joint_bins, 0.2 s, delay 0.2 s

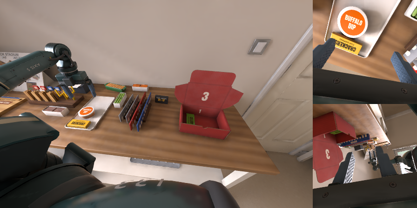R joints 80 75 -78 84 -33 89 -88, 428 -321 204, -10 86 -51, -99 -11 0, 40. L joints 96 95 -86 89 -90 101 -154, 332 589 162, 0 -1 -100, 53 -85 0, 106. Torso joints 401. Base. Head 27 40. Camera 105 38 479, 68 35 -64, 45 -89 0

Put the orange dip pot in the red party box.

128 128 128 128 128 128 128 94 114 130 115 126 133 99 127 246 128 128 128 128 128 128
